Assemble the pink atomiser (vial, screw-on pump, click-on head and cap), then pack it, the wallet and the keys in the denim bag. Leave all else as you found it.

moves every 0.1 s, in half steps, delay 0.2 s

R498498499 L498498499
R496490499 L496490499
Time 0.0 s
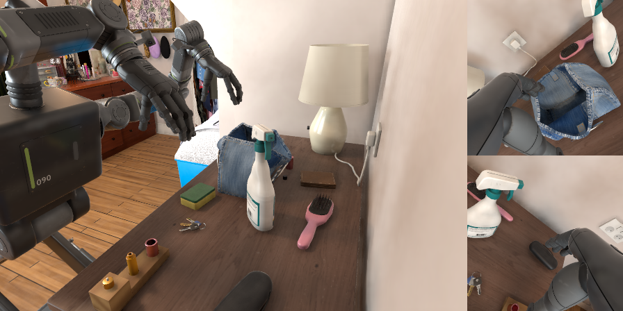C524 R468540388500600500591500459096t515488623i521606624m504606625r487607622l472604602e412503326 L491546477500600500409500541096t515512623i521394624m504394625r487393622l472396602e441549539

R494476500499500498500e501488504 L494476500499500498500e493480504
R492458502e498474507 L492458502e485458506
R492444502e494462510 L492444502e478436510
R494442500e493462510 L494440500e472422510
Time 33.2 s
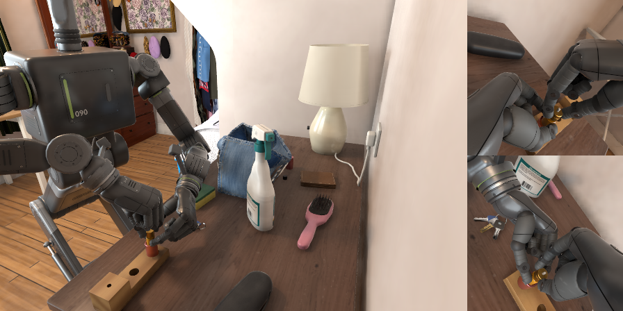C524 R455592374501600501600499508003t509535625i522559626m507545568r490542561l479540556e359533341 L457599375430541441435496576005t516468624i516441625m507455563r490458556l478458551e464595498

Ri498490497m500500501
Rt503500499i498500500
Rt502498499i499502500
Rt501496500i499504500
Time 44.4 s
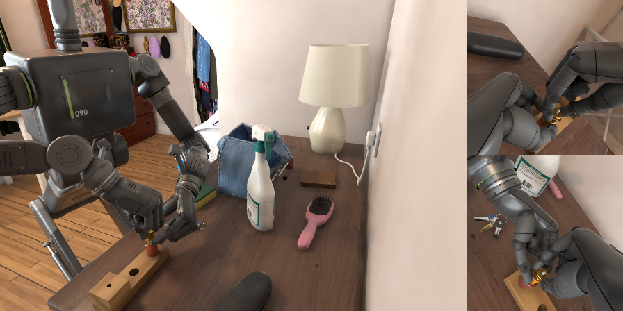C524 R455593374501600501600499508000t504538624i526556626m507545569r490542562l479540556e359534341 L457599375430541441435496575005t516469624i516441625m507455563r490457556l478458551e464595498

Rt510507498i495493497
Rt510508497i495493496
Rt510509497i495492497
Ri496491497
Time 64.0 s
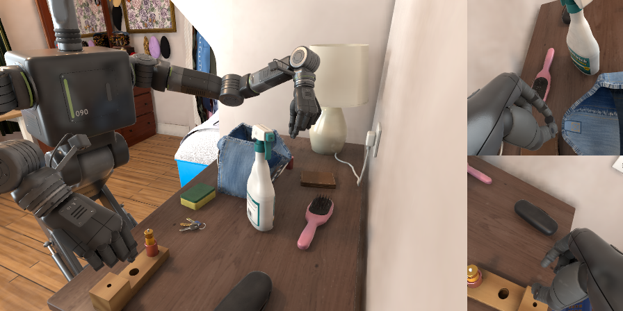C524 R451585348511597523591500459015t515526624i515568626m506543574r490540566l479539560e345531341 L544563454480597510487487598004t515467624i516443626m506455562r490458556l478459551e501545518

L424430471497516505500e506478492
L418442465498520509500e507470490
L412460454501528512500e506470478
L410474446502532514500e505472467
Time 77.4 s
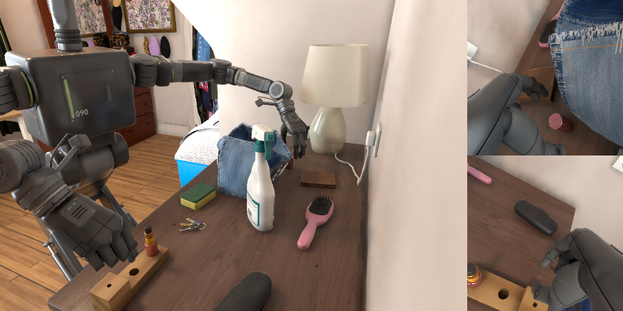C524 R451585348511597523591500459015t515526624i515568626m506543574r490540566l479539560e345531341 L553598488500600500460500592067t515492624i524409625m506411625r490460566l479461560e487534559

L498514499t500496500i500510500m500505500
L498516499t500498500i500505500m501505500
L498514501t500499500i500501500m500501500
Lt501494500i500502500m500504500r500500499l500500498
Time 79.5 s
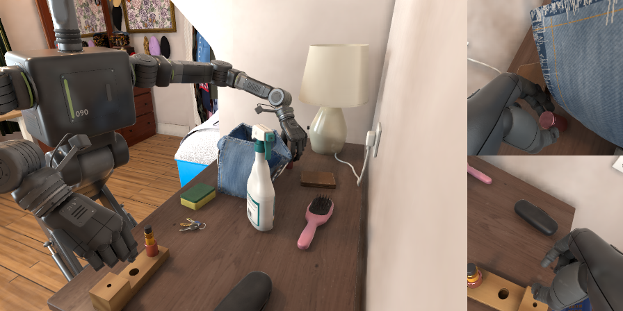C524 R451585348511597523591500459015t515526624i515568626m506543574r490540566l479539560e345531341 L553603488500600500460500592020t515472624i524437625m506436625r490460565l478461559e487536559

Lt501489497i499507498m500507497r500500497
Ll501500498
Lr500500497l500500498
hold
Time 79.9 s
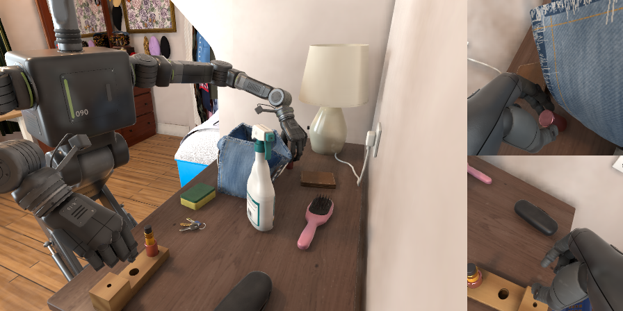C524 R451585348511597523591500459015t515526624i515568626m506543574r490540566l479539560e345531341 L553603488500600500460500592019t515471624i524437625m506436625r490460562l479460555e487536559

L500484500t502482494i498509497m499509496r500499497l500500498
L502462499t502480494m499510496l500499498
L502434493500502500500i498510497r500499498
L501410481498506499500t502480494
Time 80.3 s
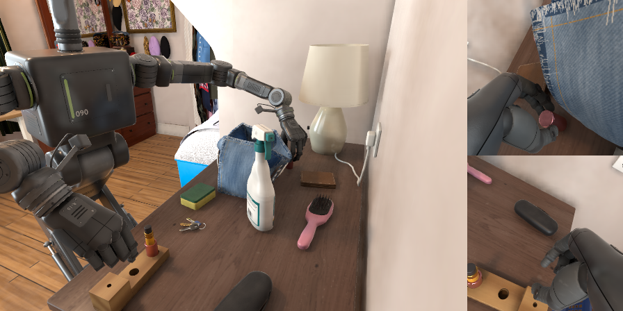C524 R451585348511597523591500459015t515526624i515568626m506543574r490540566l479539560e345531341 L553601488500600500460500592018t515471624i524438625m506437625r490460559l479460553e487535559

L498398469498510499500r499499499l500499499
L497394466498510499500m500511496r499499499
L494396462498510499500t501484495i499509497m500509497l500499499
L489396461498510499500t501487497i499507498m500508498r500499499e516478477
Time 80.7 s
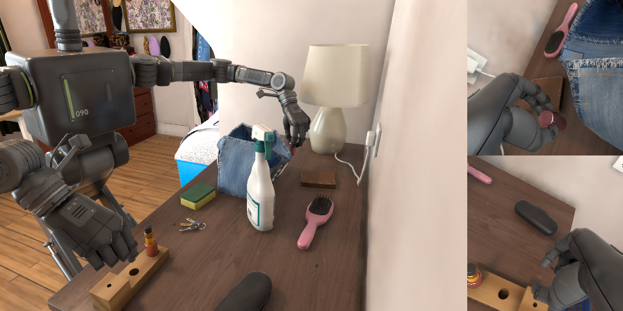C524 R451585348511597523591500459015t515526624i515568626m506543574r490540566l479539560e345531341 L553582483501600499464502593018t516470624i524438625m506437625r490459557l478459552e489532557

L476404457498510499500t501487496e512476482
L457414452496510499500r500499499
L439434446498508499500t501486496m500507497
L424450442500506500500
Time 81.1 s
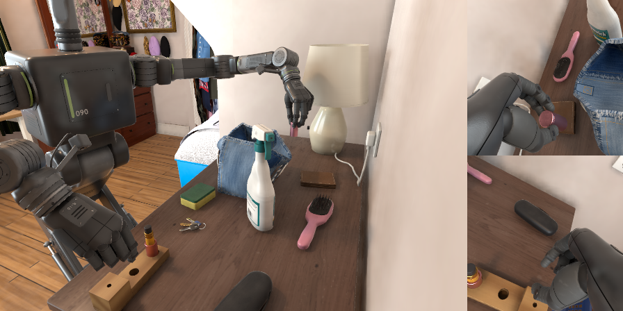C524 R451585348511597523591500459015t515526624i515568626m506543574r490540566l479539560e345531341 L550562474502600496471504596018t516471624i524438625m506437626r490458556l478458551e491527554

L413464441500506500500
L409476442t500484495i499508497m500508496
L407480443498504501500t501482494i498509497m500509496
L407482443498504501500t501479494i498510497m500510496
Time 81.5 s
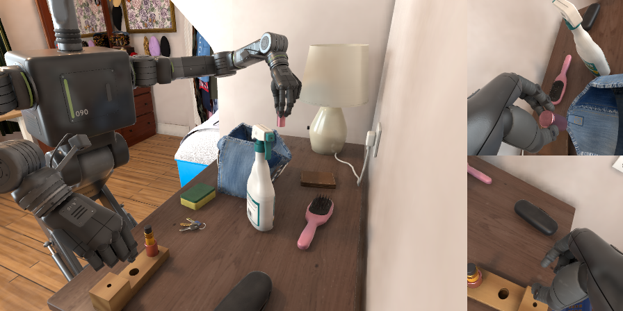C524 R451585348511597523591500459015t515526624i515568626m506543574r490540566l479539560e345531341 L534552462502600496476505597018t516471624i524438625m506437625r490457556l478458551e492526552

L409486442500504500500t501479493e513486473
L408490438501506502500
L412498437t501480493
L415508434501504502500t501483495i499508497m499509496
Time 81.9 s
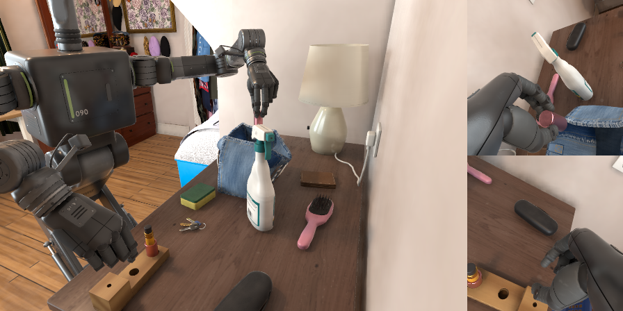C524 R451585348511597523591500459015t515526624i515568626m506543574r490540566l479539560e345531341 L515550449502600496478505598018t516470624i524438625m506437625r490457556l478458551e495524547

L418514429502504499500t500487496i499507498m500508497
L422520428502504499500
L424526428e520498422
L424528428501504502500
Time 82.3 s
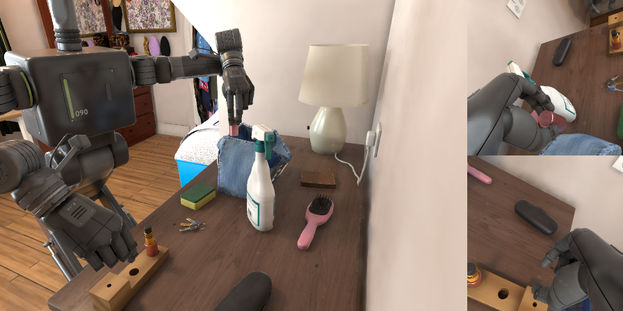C524 R451585348511597523591500459015t515526624i515568626m506543574r490540566l479539560e345531341 L498552434502600497481503598018t516471624i524438625m506437625r490457556l478458551e500524533

L426526429t501485496
L428528427502504499500t501483495m499509496
L430528422502504499500
L436528418e496506395
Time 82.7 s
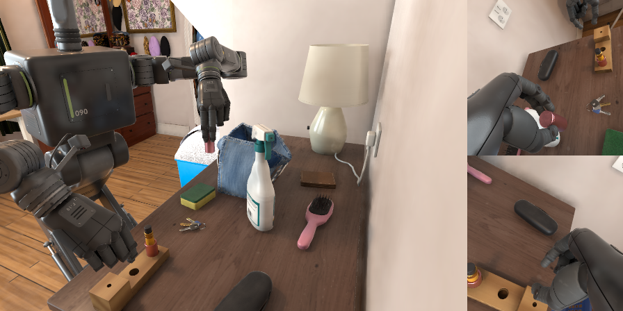C524 R451585348511597523591500459015t515526624i515568626m506543574r490540566l479539560e345531341 L480559416501600498484502599018t515471624i524438625m507437625r490457556l478458551e503525514

L440530417500502500500e488506397
L445528416500504500500t501482494i498509497e480508398
L449526413500504500500t501479494i498510497m500510496e475512401
L451528412500504500500e469514403
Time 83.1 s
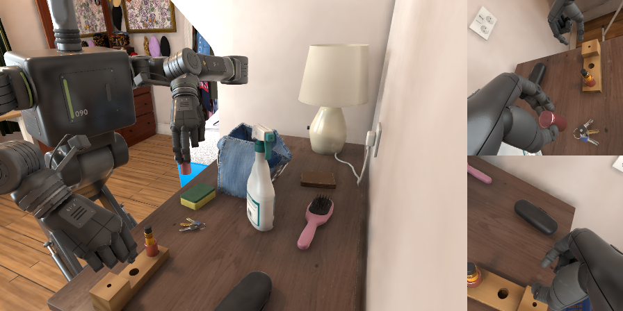C524 R451585348511597523591500459015t515526624i515568626m506543574r490540566l479539560e345531341 L468565398501600500486500599018t515471624i524438625m506437625r490457556l478458551e501527492

L453530411500504500500e462514407
L453530413500504500500
L465530435
L483532467498502501500
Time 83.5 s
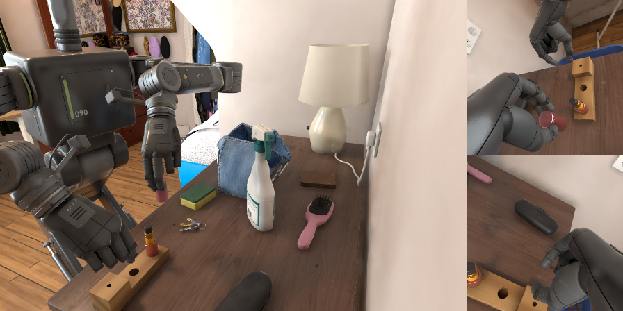C524 R451585348511597524591500459015t515526624i515568626m506543574r490540566l479539560e345531341 L459571381500600501489499599018t515470624i524438625m506437625r490457556l478458551e493529472

L496524493
L501510502t501483494i499508497m499509496
Lt501486496i499506498m499508497
hold
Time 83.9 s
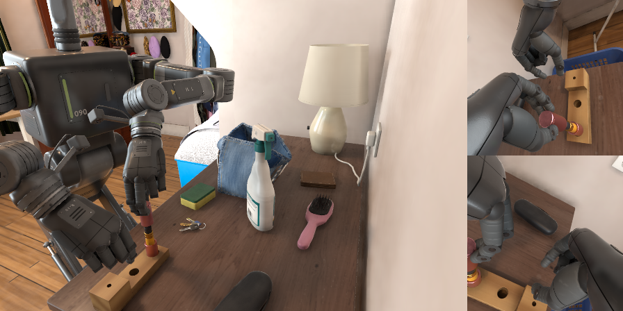C524 R451585348511597524591500459015t515526624i515568626m506543574r490540566l479539560e345531341 L455577374500600501490499599018t515470624i524438625m506437625r490457556l478458551e491533468

hold
hold
L501498504499500498500
L502498506
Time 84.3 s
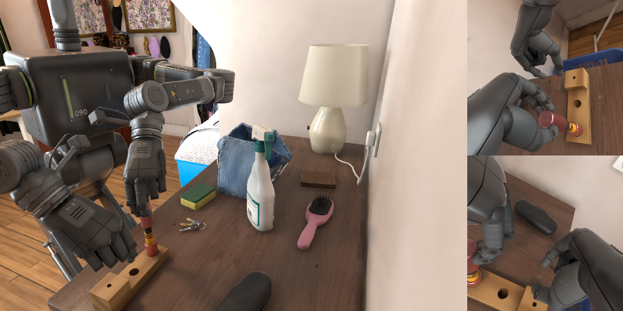C524 R451585348511597524591500459015t515526624i515568626m506543574r490540566l479539560e345531341 L455577374500600500490500600018t515471624i524438625m505437625r490457556l478458551e491533468

hold
hold
hold
L499502502501500502500
L498508501
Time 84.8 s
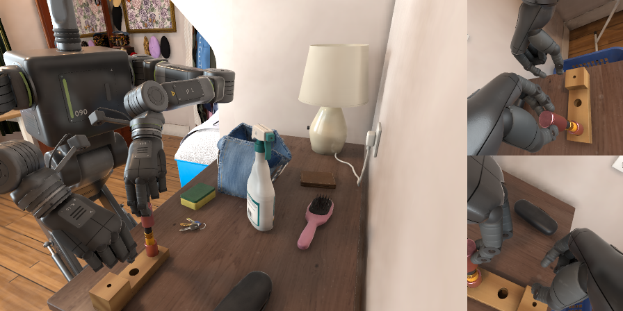C524 R451585348511597524591500459015t515526624i515568626m506543574r490540566l479539560e345531341 L455578374501600500490500599018t515471624i524438625m505437625r490457556l478458551e491533468

L498514501
L499518502
L499520504
L499522504
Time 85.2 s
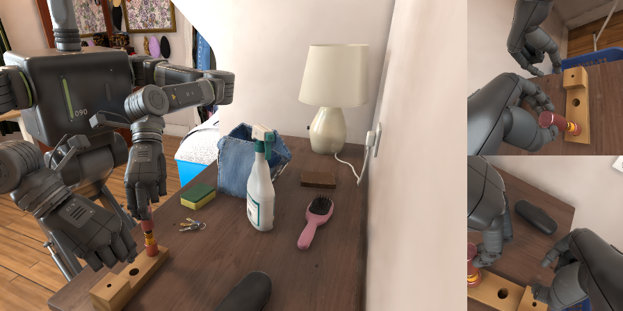C524 R451585348511597524591500459015t515526624i515568626m506543574r490540566l479539560e345531341 L455581374500600501490499599018t515471624i524438625m505437625r490457556l478458551e491535468

L499520502
L501518502
L501518502
L501520502
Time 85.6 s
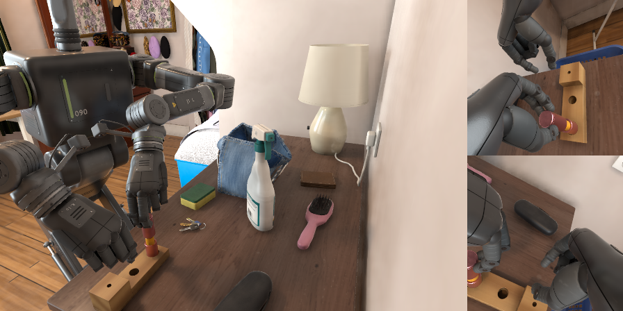C524 R451585348511597524591500459015t515526624i515568626m506543574r490540566l479539560e345531341 L455586374500600501490499599018t515471624i524438625m505437625r490457556l478458551e490537468

L499516502
L499512502t500486496
L499510504e500500500
L499512504
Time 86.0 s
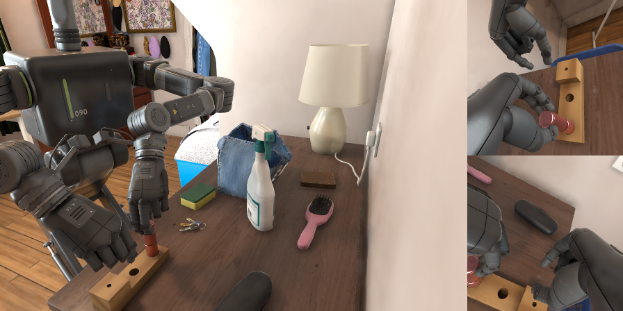C524 R451585348511597524591500459015t515526624i515568626m506543574r490540566l479539560e345531341 L455589374500600501490499599018t515471624i524438625m505437625r490457556l478458551e490540468

L501514504t500485496i499507498
L501518504t500483494i499508497m501509496
Lt500481494i499509497m500510496
Lt501479493m500510496
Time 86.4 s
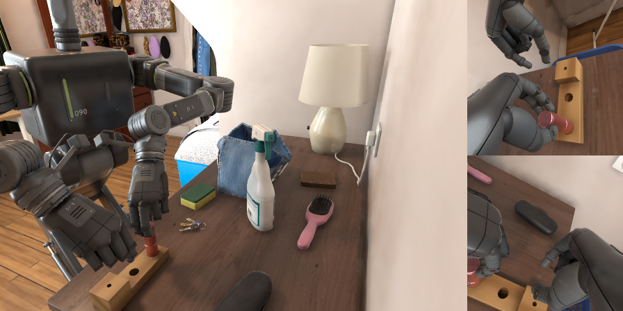C524 R451585348511597523591500459015t515526624i515568626m506543574r490540566l479539560e345531341 L455590374500600500490500600018t515471624i524439625m506438624r490457556l478458551e490540468

L501514504
hold
hold
L502504506
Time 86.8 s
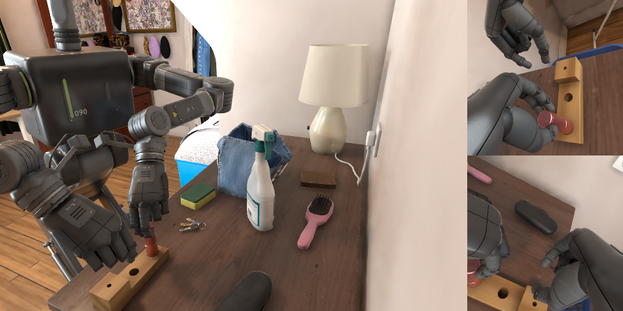C524 R451585348511597524591500459015t515526624i515568626m506543574r490540566l479539560e345531341 L455590374500600500490500600017t515471624i524440625m506438624r490457556l478458551e490540468

L501494504
L501486504
L499478504
L499460504t500486496i498505499m500508497
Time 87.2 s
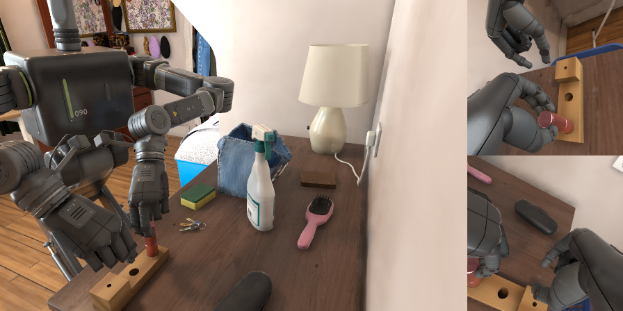C524 R451585348511597524591500459015t515526624i515568626m506543574r490540566l479539560e345531341 L455590374500600501490499599017t515470624i524439625m506437625r490457556l478458551e490539468

L502444508498498501500
L522440535499486502500
R503500510t500497500i499503500 L543440565499472502500t500485496i499507498e533468553
R521508544494500502500t500491500i499509500 L556442582497464503500t500483495i499508497m500509496e538466570
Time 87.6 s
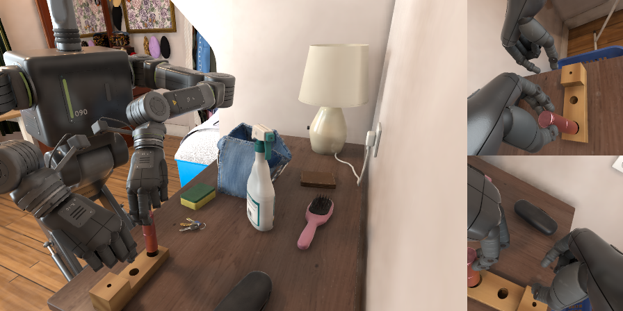C524 R451585348511597524591500459015t515526624i515568626m506543574r490540566l479539560e345531341 L456580376499600500486500599018t515471624i523438625m506437625r490457556l478458551e492535470

R537516581491500505500t501486500i500514500 L558440583497464505500t501481494i499509497m500510496e535468573
R547518601489500505500t500483500i500517500 L558442583497464505500t501479493m500511495e529472573
R547520601487500506500t500482500i500517500 L556442582499464504500e524472572
R545520602487500506500t500482500i500517500 L554440583499464502500e521470575
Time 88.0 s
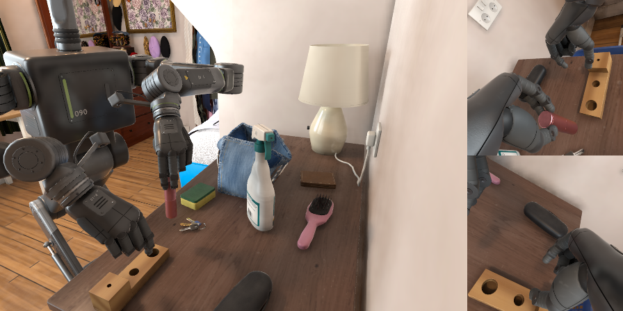C524 R459588364508598517591500459039t515510624i515584626m506543574r490540566l479539560e355532340 L470567395497600496458502591018t515471624i524439625m506437625r490457556l478458551e500528486

R544522600489500505500t500484500i500517499 L554442583499464502500e514470571
R544520600489498505500t500486499i500513498 L556442582499464504500e510472574
R545520602487498506500 L556442582499464504500e506472573
R544522600487500506500 L557446584499464504500
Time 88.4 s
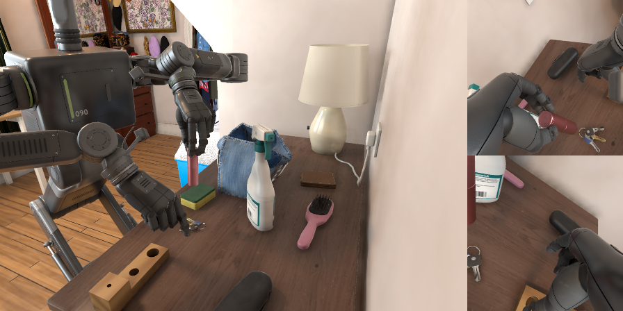C524 R468593384504600509592500460069t515490624i515604624m506543574r490540566l479539560e375536344 L481555412495600494436502577017t515471624i524439625m506437625r490457556l478458551e503522502

R543522596488500503500 L555450586499464502500
R537530579490500503500 L555456586499468502500
R524536558492500502500 L556464588499474502500
R511526530 L556472590499478502500t502480493
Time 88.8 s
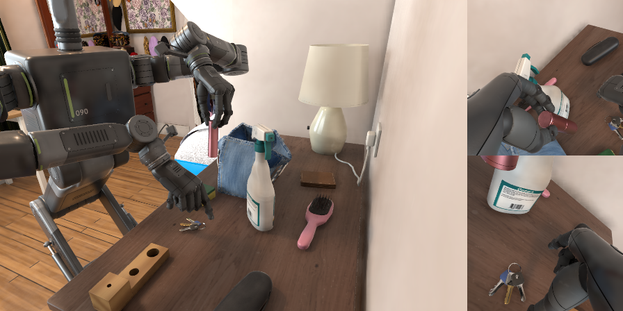C524 R476598401501600502591500460072t515488623i515606624m506543574r490540566l479539560e397540354 L492546428495599491421501561017t515470624i524439625m506437625r490457556l478458551e503519519

R503506510 L555480593501482502500
L555484593501484502500e471500597
L555486593500484500500
L555488595500484500500
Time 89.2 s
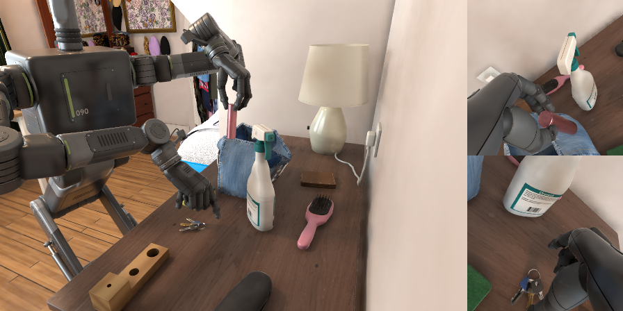C524 R478602405501600500591499460072t515488623i515606624m506543574r490540566l479539560e400542357 L504542448494599489413500549017t515470624i524439625m506437625r490457556l478458551e498519539

L551490587501486502500
L531492554502490501500
L509494518502496499500
hold
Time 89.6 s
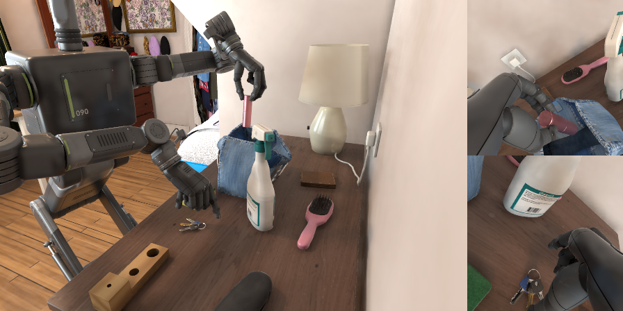C524 R478602405501600500592499460072t515488623i515606624m506543574r490540566l479539560e400542357 L515540465494599489408499540017t515470624i524439625m506437625r490457556l478458551e491521554

hold
hold
hold
R496498501
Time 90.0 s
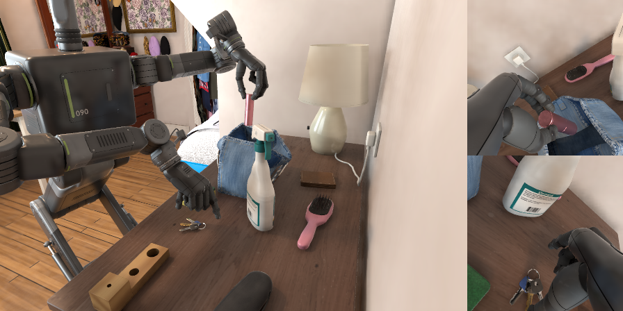C524 R477602405501600500591499460072t515488623i515606624m506543574r490540566l479539560e400542357 L515540465495599489408500540017t515470624i524439625m506437625r490457556l478458551e491521554

L495498497
R496498499
hold
Lt503480494i498509497
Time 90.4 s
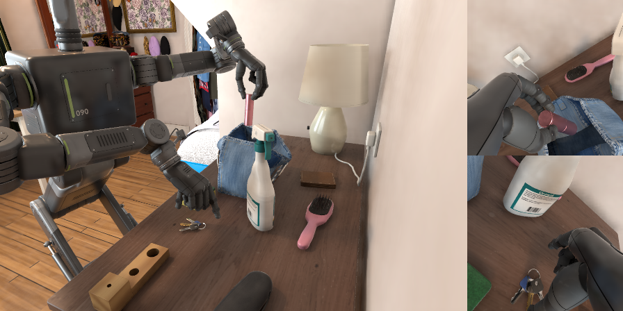C524 R477602405501600500592499460072t515488623i515606624m506543574r490540566l479539560e400542357 L514540465495599489408500540017t515470624i524439625m506437625r490457556l478458551e491521554

hold
hold
hold
L496496499
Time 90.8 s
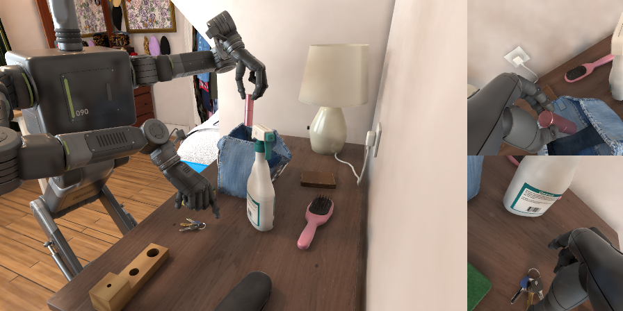C524 R477602405501600500591499460072t515488623i515606624m506543574r490540566l479539560e400542357 L514540465495599489408500540017t516470624i524439625m506437625r490457556l478458551e491521554

hold
hold
hold
hold
hold
hold
hold
hold
hold
hold
hold
Lt501480493
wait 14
Lt500480493m500510496
hold
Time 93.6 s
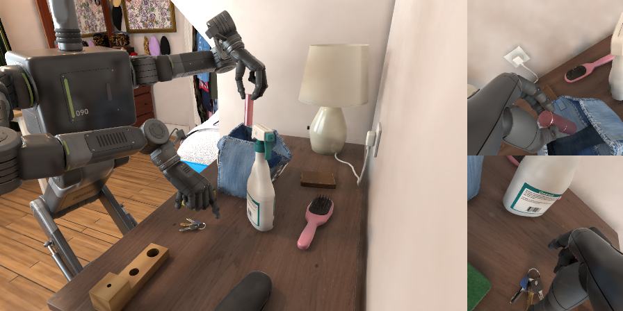C524 R477602405501600500591499460072t515488623i515606624m506543574r490540566l479539560e400542357 L514540465495599489408500540017t516470624i524439625m506437625r490457556l478458551e491521554

hold
hold
hold
hold
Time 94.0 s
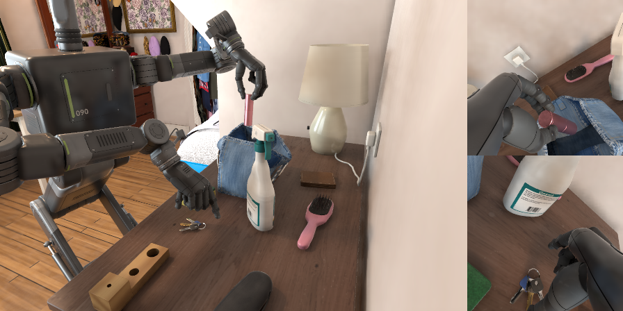C524 R477602405501600500591499460072t515488623i515606624m506543574r490540566l479539560e400542357 L514540465495599489408500540017t515470624i524439625m507437625r490457556l478458551e491521554

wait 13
Lt502480494
hold
hold
hold
hold
hold
hold
hold
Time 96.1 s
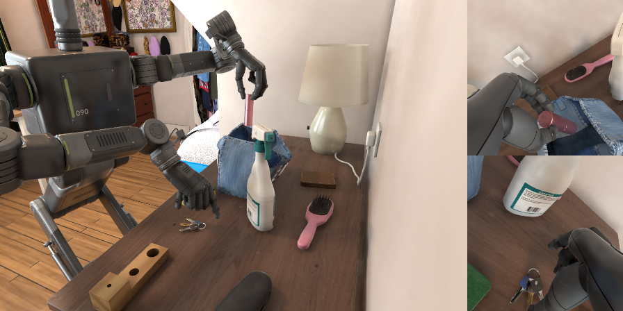C524 R477602405501600500591499460072t515488623i515606624m506543574r490540566l479539560e400542357 L514540465495599489408500540018t515470624i524439625m507437625r490457556l478458551e491521554

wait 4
R498500499t500507502i500493502 L495534497
R498504499t500512502i500488502 L494572493
R498506499500502500500t500515500i500484498 L494590493t503480493m499511495
R498506499t500512497i500488495 L494590493
R497506497500502500500t500509492i500489488 L494590493
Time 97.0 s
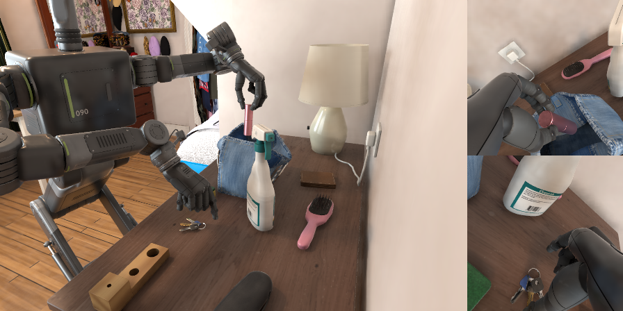C524 R477603405501600500591499459051t515501624i515590624m506543574r490540566l479539560e400543357 L514555464495599489408499540017t516470624i524439625m506437625r490457556l478458551e490524556

R497506497t500510486i500495493 L493588491
R497504497500502500500t500509487i500496493 L493586491e499516502
R498504499i501497493 L493582491498500499500
R498504499500502500500t500502500i501496497l500500499 L493574490
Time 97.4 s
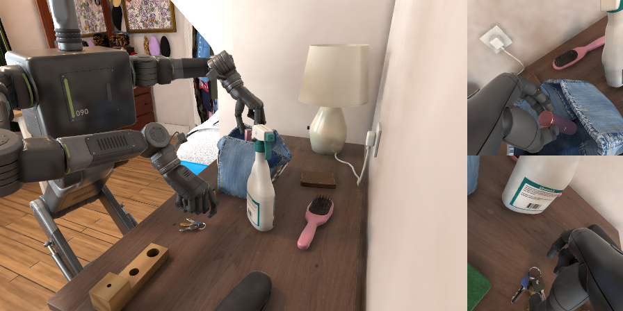C524 R477604404500600500591500458034t515514610i515582614m506543574r490540566l479539560e400544357 L513575462495599489408500540017t517470624i524439625m506437625r490457556l478458551e489529556

R498506499500502500500t500500499i500499498l500500499 L491562490498500501500
R497504497500502500500i500500499l500501500 L493546491498500501500
R497504497500502500500i500500498l500500501 L494530493
L495522497498500501500
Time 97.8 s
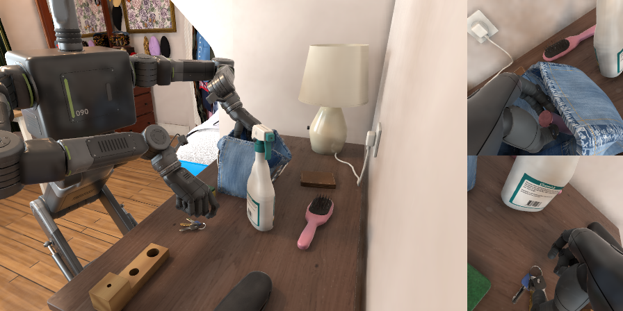C524 R477606404500600500590500457032t515515609i515579610m506543574r490540566l479539559e400544357 L512586460495599488408500540017t517470624i524439625m506437625r490457556l478458551e490533555

L497518497t500485495i499507497m500508497
R498498501 L498510499t500495499i500502499m500503499
Lt500501500i500499500m500499500
L498498501t500501500
